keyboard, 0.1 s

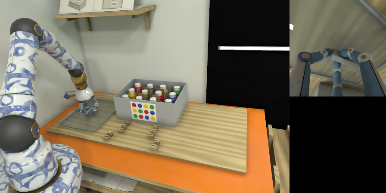R -351 576 1014, 4 99 10, 38 -11 92, 19, tips 0 -23 146, 15 7 146, -12 6 146. Base. Camera 617, -4 45 89, 100 9 0

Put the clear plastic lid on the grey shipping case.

> r2 s1 x15
